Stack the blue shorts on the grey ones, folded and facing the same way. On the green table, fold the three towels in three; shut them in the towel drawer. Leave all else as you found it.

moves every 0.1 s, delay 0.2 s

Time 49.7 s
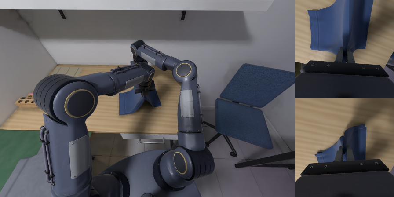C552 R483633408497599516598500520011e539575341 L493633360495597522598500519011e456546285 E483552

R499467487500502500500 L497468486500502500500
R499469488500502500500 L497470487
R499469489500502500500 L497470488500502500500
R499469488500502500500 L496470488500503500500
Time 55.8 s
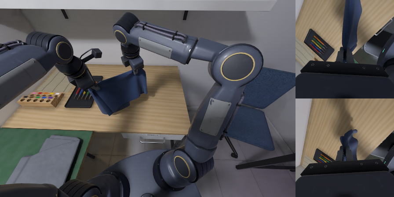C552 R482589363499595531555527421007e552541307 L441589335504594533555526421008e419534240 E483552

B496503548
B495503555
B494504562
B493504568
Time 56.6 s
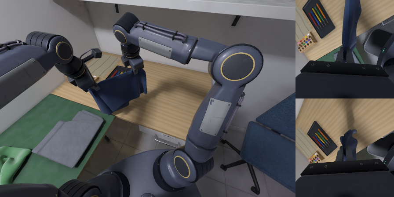C552 R482589363499595531555527421007e553541306 L441589335504594533555526420008e419534242 E483552

B492505583
B492505581
B492505580
B493504574
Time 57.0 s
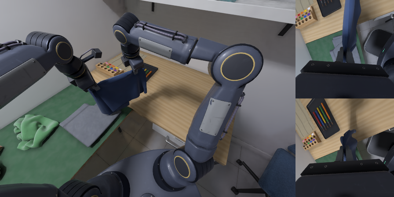C552 R482589363499595531555527420007e554541306 L441589335504594533555526420008e420534243 E483552

B494504568
B494504564
B494504557
B495503549
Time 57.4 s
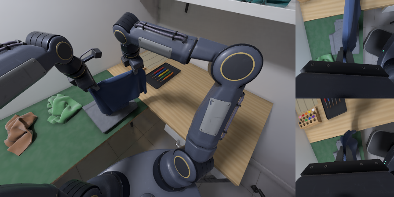C552 R482589363499595531554527420007e553541306 L441589335504594533555526420008e419534242 E483552

B496503540
B497502531
B498501521
L501499499500500500500 B499500512
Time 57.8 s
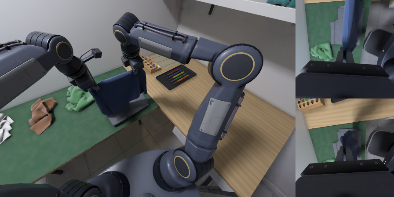C552 R482589363499595531555527420007e551541307 L441589335504594534555526420008e419534240 E483552

hold
hold
L500499499
hold
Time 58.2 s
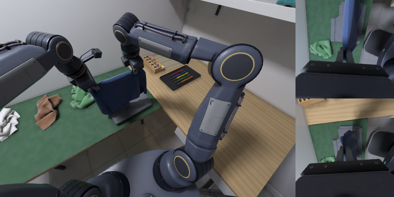C552 R482589363499595531555527420007e551541307 L441589335505594533555526420008e419534240 E483552

hold
hold
hold
E512498
E535494
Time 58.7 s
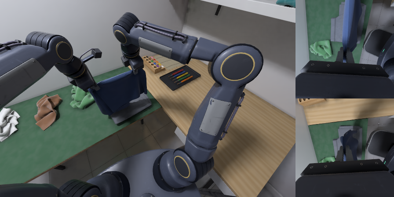C552 R482589363499595531555527420007e551541307 L441589335504594533555526420008e419534240 E483552

E559490
E567488
E553491
hold
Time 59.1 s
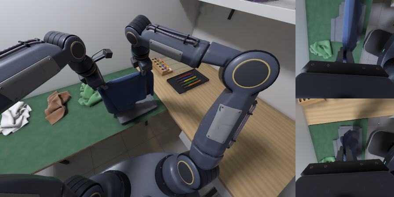C551 R497590364503595531545527415007e560541301 L454590341508594533545526415008e421534248 E489551

hold
hold
hold
hold
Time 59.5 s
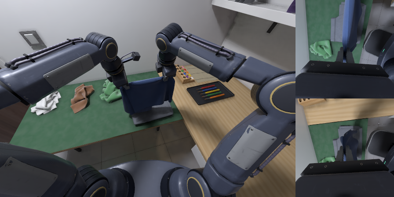C549 R521590362508595530529527408007e571542288 L474590347514594531529526408008e425535262 E499549

hold
R499499510502500500500 L499499509502500501500
R497499521504500501500 L497499520504500502500
R497500526505499502500 L496500525505499502500
R497500526505499502500 L497499525505499501500
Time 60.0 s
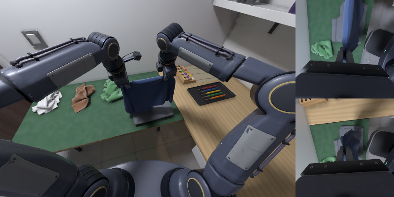C549 R522590365508594532528528408007e571542289 L475590350513594532528528408008e426535263 E500549

R497499525505500501500 L497498524506499501500
R497498525505500501500 L497498525506500501500
R497499525505499501500 L496498525505500502500
R497499525506499501500 L496499524505499502500
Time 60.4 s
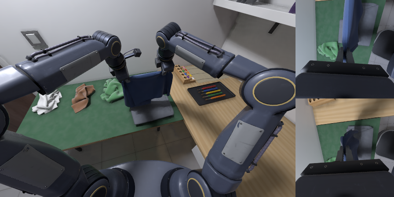C549 R520590376506592538528535411007e569544294 L473590361511591539529535411008e428535269 E500549

R497499525506500501500 L497499524505499502500
R497498525505500502500 L497498524506500501500
R496498525505499502500e495511516 L496499524506500501500
R497499525506499501500 L496498524505499502500
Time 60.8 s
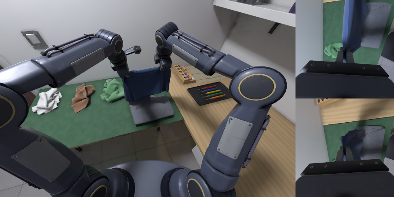C549 R518590387504589545528542414007e566547300 L472590372508589545528541413008e431536275 E500549

R497499525506500501500 L497498524505499502500
R497499525505500501500 L497499524506500502500
R495500525505500502500 L495500523506500502500
R494502525506500502500 L494502524506500502500
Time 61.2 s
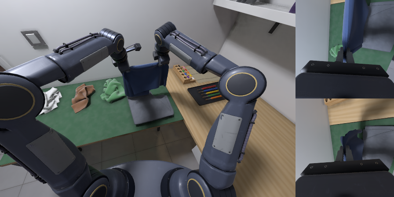C549 R517590397502587550528548417007e563551306 L470590382506586551527547416008e434537280 E500549

R494503524506500502500 L493503524506500501500
R493503523506500501500 L492503524506499501500
R493503523506500501500 L493502523506499502500
R494503524506500502500 L494502523506500502500
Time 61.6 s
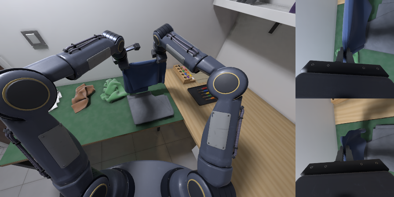C549 R515591408499583556526554420007e559555311 L468591393505582558526555420008e435539286 E500549

R494502524506500502500 L494503524506500502500
R494502524506500502500 L493503524506500502500
R494503524507500502500 L493503523506500502500
R495504521506500501500 L494503520505500502500
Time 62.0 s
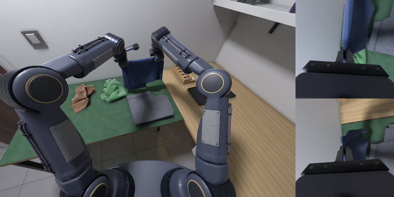C549 R512593419497578562525561424007e554561316 L465593403502577564525561425008e437542292 E500549

R498507508504500501500 L497507509504500501500
R502511495e513498499 L501512495
R505513487 L505512487
R505514487 L505513486
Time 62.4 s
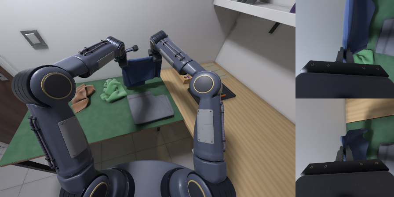C549 R509597427496573568523567429007e550565319 L463597411501573569523567429008e439544296 E500549

R505515488 L504515488
R504514488 L504514488
R505513484501500500500 L504513484
R506512481 L505512481501500500500
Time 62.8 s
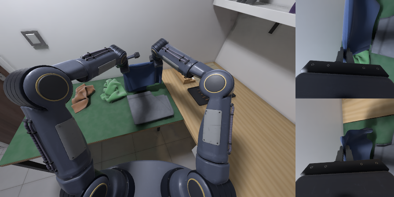C549 R511603422496573568523567429007e557562317 L465603406501572569523567430008e439543293 E500549

R507511480501500500500 L506511480502500501500
R507511480502500501500 L507511480
R506511480 L507512479501500501500
R506511480501500500500 L506511480502500500500
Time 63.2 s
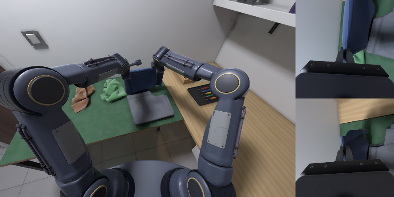C549 R514609415495572569523568431007e563557312 L467609399500571570523568431008e440540289 E500549

R507512478501500500500e511492488 L506512478502500500500
R508512477502500500500 L507512477
R507512477502500501500 L507512477501500501500
R507512477 L506512477502500501500
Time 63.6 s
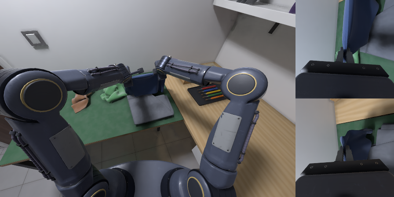C549 R517614406495571571523570432007e567553306 L470614390500570572523570432008e443537284 E500549

R507512477501500500500 L507512477
R508513477502500500500 L507512477501499501500
R506513478502500501500 L506513478502499501500
R506513479502500501500 L507514479503500501500e528498487
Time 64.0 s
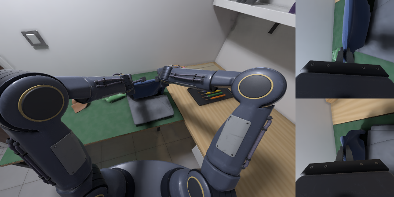C549 R519619398494569572522571433007e570548300 L472619382500568573522571433008e447535279 E500549

R506513480502500501500 L506514479e529499488
R506514480502500500500e506499495 L506514480502500501500e524500490
R505514482502500500500e520509503 L505512482e515501495
R504513485e537523513 L504510485502499500500e506501499
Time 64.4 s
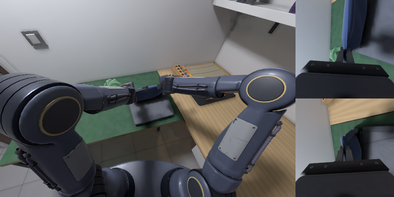C549 R522626388493567574521574436007e571546295 L476626372499566575521574436008e457534274 E500549

R505511486501500500500e549537518 L504510486502499500500
R506510485502500501500e551546519 L505511484502500501500
R506509484503500501500e544546515 L505511483502500501500
R503504489e526531509 L503507488
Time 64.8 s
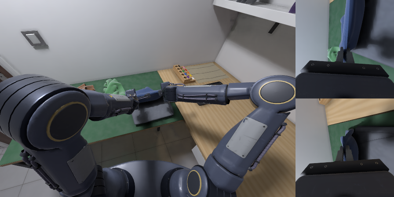C549 R525632381493565575521575437007e584554299 L478631366498564577521576438008e461534272 E500549

hold
R499499499501500500500
hold
L500499499
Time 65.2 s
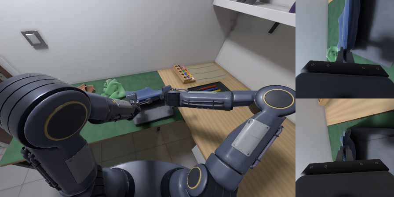C549 R526633378492564577521576439007e596567303 L479633362497563578520577439008e461534273 E500549

hold
hold
hold
R502505493501500500500e511517505 L501505493502500500500
R504510487502500500500e520533509 L503510487
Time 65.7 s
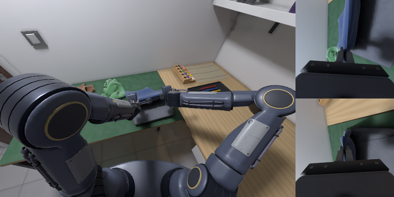C549 R526634378492563577521577439007e597567303 L479633362497563578520576439008e461534273 E500549

R505513485502501501500e523540509 L505512485502500501500
R504512486503501501500e519539508 L504512485503500501500
R504512485503500501500e517538505 L504513484
R504511486503500501500e515535503 L504512485502500500500
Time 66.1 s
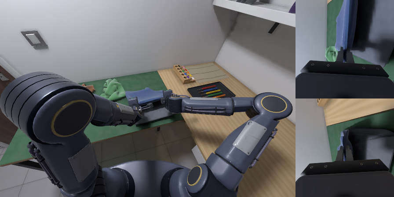C549 R527638373492561578520578441007e603578306 L481638358497561579519578441008e462535275 E500549

R504512485e513533502 L504511485503500501500
R504512485502500500500e510532501 L504512485503500501500
R504512486503500501500e509531499 L504512486502500501500
R504511487503500501500e510529497 L503512487502500501500
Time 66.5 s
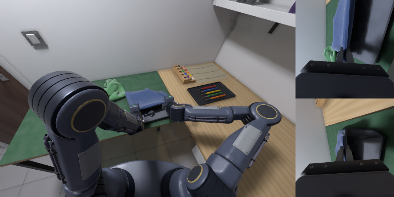C549 R529644367491559580519580443007e609593307 L482643352496558582519581444008e467537278 E500549

R503512487e507528498 L503512487502500500500
R503512488502500500500e506525497 L503511488502500500500
R503512488503501501500e507526496 L503512487503500501500
R503510488 L503511487
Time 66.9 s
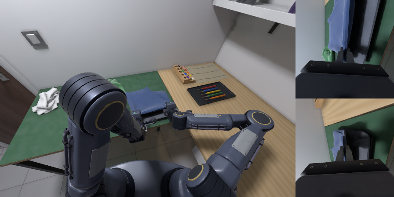C549 R531648363490556582518582446007e613606306 L484648347496556583518582446008e474540281 E500549

R502506492501500500500e504520496 L502506492e509505503
Re502513497 Le506502504
hold
R499499499
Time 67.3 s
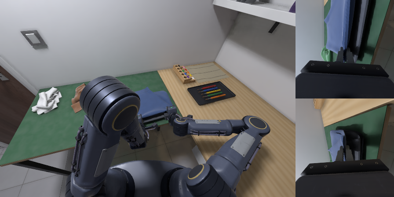C549 R532652359490554584517584448007e615614305 L485652343495553585517584448008e480543283 E500549

hold
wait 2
L498500499
hold
hold
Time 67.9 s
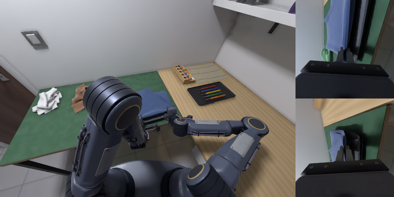C549 R532653359490554584517584448007e616616305 L486653343495553584517584448008e481544284 E500549

L499499499501500500500
hold
R499499499501500500503 L499499498500500500505
R500498498e502506498 L499498498
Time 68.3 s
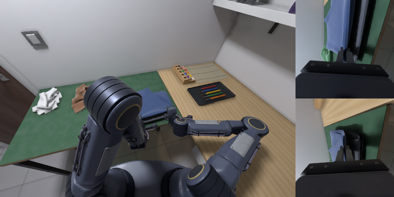C549 R532653359490554584517584448007e616616305 L485653343496553585517584449008e482544284 E500549

R500498497500500500513e500512498 L500497497500500500512
R500497497e501512498
R500497498500500500510e500512498 L500498498500500500510
R500497498e500512498 L499497498
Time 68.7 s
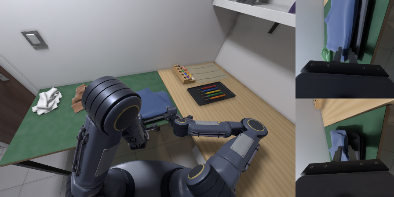C549 R532652358490553584517584449020e616619304 L485652343495553585517584448020e481544283 E500549

R500496494e499512498 L501496493
R502492489499500499500e501511497 L503492488
R504489485e501515495 L504489485499500499500
R504488483499500500500e503510494 L504488484498500499500
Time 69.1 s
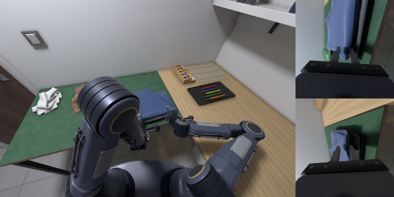C549 R533651357490554584517584448030e616623303 L486651341495553585517584448030e480543281 E500549

R504488484499500500500e504499495 L504488484
R504488484498500499500e503492498 L504488484499500500500
R504487487495501498505 L503487487496500499505
R502484492490501496500 L501485491490499497500
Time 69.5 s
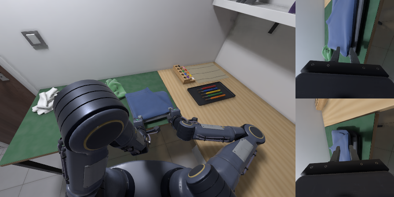C549 R535646350490556583518583447030e617626301 L488646334496555583518583446030e476538274 E500549

R500482495487500495510 L500483494486499495510
R500482495486500495500 L500482495485500495500
R501481495485500495515 L501482495485500495512
R500481494485500495500e492469508 L501482495486500495500
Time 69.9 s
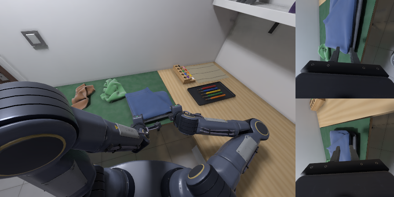C549 R536639347494568573522572435032e616617304 L489639331498567574522572435040e461532266 E500549

R500485495489500497500e494474503 L501485496489501496500
R500493497495500498500e499486500 L500493497494501498500
L500498498
hold
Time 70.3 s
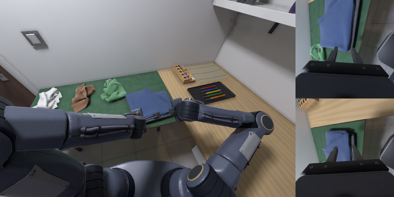C549 R537633345498580560526559423045e614605307 L490633329503579562526559423045e443531261 E500549

hold
R499499499
hold
B498502495
B494506486
B489510476
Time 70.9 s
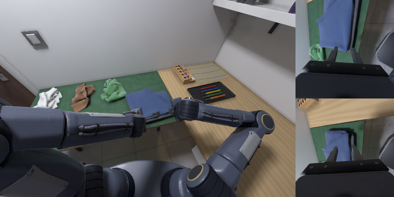C549 R537633345499580559526558423045e613604307 L490633329504580560526557422045e441531261 E500549

R499499498500500500500 B485515467
B482519457
B478523448
B475526441
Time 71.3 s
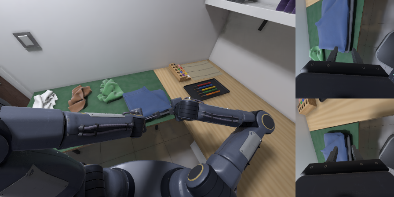C549 R537633345499581559526558422045e613604304 L490633329504580560526557422045e440531261 E500549

B473528435
B471531427
B469534424
B467536420
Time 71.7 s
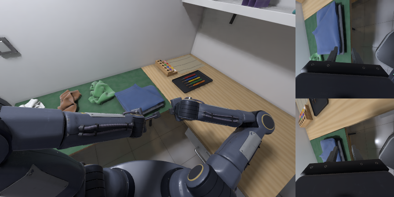C549 R537633345498581559526557422045e613604306 L490633329504580560526557422045e441531261 E500549

B467536419
B467536418
B467535420
B468535422
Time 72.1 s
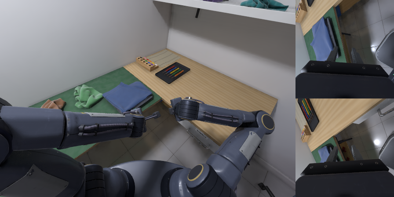C549 R537633345498581559526557422045e613604301 L490633329504580560526557422045e440531261 E500549

B470532427
B471531429
B473528435
B476525444
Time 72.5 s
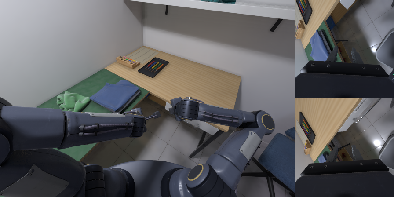C549 R537633345498581559526557422045e613604307 L490633329504580560526557422045e442531262 E500549

B480521452
B483517460
B487513470
B491509479
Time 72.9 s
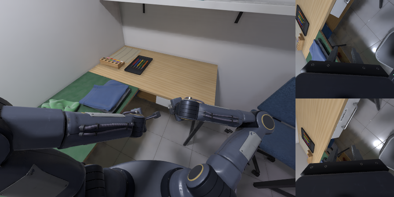C549 R537633345498581559526558422045e613604307 L490633329504580560526557422045e442531262 E500549

B496505489
hold
hold
hold
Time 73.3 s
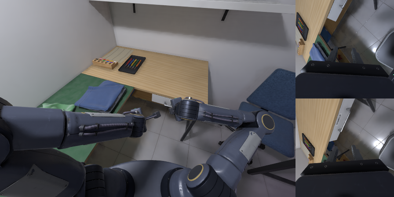C549 R537633345499581559526558422045e614604307 L490633329504580560526557422045e442531262 E500549

hold
E497500
E479500
E452500
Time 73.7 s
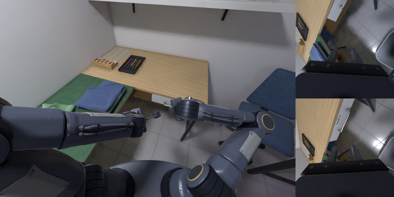C549 R537633345499581559526557422045e613604307 L490633329504580560526557422045e441531261 E500549

E429500
E426500
E445500
hold
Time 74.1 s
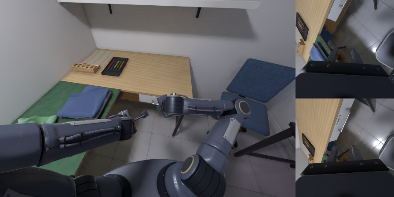C549 R513633350487581558541557429045e596604328 L470633325492580560541557429045e436531249 E488549

hold
hold
hold
hold
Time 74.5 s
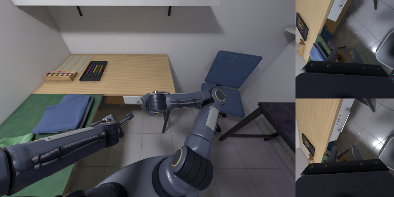C549 R496633351479581555551557436045e581604341 L457633320483580558551557436045e434531240 E480549

hold
R509496500498494497505e515493489 L505505508502502502500
R518494502495488493500e527488480 L511512517503504503503
R523493503494486492500 L515515520503505504500
R522493503495486492507 L514514520504506504500
R522493503495486491500 L513514519504506504500
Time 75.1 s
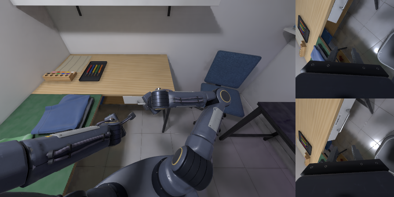C549 R499632351478584550559552439045e586601337 L459635324483578560548560436045e440531245 E480549

R522492503494487491500e517495485 L513513519504505503494
R522492503494487491500e514493486 L513513519504505503500
R523492503495486491504e512490485 L514514520504506504500
R523493503495486491500e512485483 L514514520504506504504
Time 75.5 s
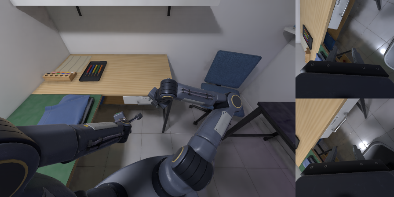C549 R509629353480590539576539449052e594601330 L464642332483574565539566435048e453534255 E480549

R522492503495487491500e510480483 L513513519504505503490
R522492502494486491500e508479483 L513514519504505503500
R523493503494486491504e506480484 L514514519504506504500
R524492503494486491500e505480485 L514514520504506504500
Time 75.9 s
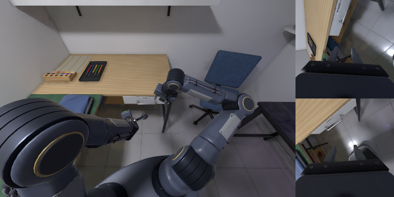C549 R519626355485595528590525463056e599595323 L470648341485569570530571436042e462539265 E480549

R523492502495486492500e503480485 L514514521504506503508
R521493498496487494500e505483483 L513518525504505503500
R520494493496487496500e507487481 L514523530504506502500
R520494490496486497500e508489480 L515524533504506502500
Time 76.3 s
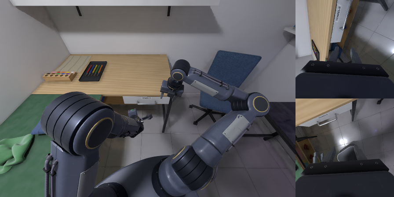C549 R529623356492598517598511482060e602586316 L476655351487565575520576438038e469546275 E480549

R519495490496486497500e507489480 L514525533504506502500
R520495490497486497500e505488480 L514525534504506502500
R520495490497486497500e504488480 L514525534504506502500
R520495490496486497500e504489481 L515525534504507502500
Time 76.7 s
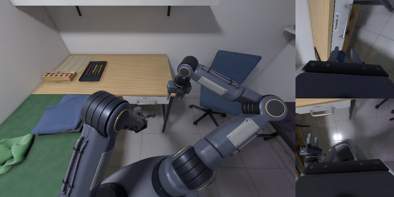C549 R537621354494599511600506499060e605581307 L482664363490561579513579441040e474559288 E480549

R519495490496487497500e502489483 L515524533504507502500
R520494490496486497500e501489482 L515525534504506502503
R519494491496487497500e501490484 L514522531503506502500
R512496494498492498500e500494491 L508513519502504501500
